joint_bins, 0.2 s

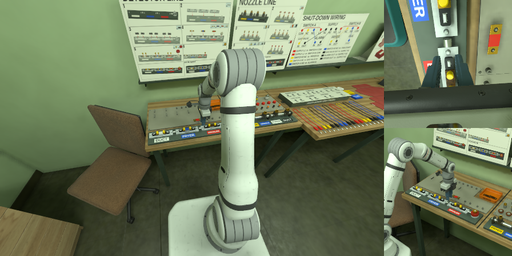R joints 2 28 103 0 49 84, 584 -21 62, 1 1 -100, 100 5 1, 22. Torso joints 410. Camera 3 138 627, 69 -11 -72, -15 -99 0

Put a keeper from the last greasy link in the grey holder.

145 131 124 128 130 111 51 128
